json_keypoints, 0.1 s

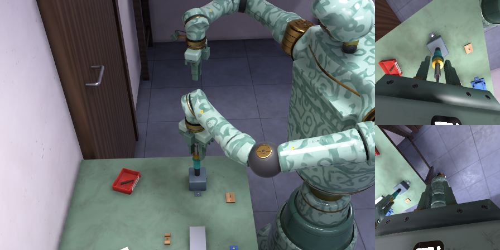R 365 -385 1079, 0 -1 -100, -58 -81 1, 26. L 448 -127 953, 0 -1 -100, -54 84 -1, 34. Base. Camera 714 791 1932, -19 -72 -67, -96 28 -4
{"right": {"points": [364.3, -383.9, 1199.1, 378.1, -366.4, 1078.9, 351.2, -403.7, 1079.2]}, "left": {"points": [447.4, -126.2, 1072.8, 433.6, -104.5, 952.6, 462.5, -149.7, 953.0]}, "base": [0.0, 0.0, 0.000]}

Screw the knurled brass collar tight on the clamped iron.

{"right": {"points": [364.4, -384.1, 1198.9, 378.2, -366.6, 1078.7, 351.3, -403.9, 1079.0]}, "left": {"points": [447.4, -126.8, 1072.5, 424.5, -113.7, 952.4, 470.7, -140.8, 952.6]}, "base": [0.0, 0.1, 0.000]}
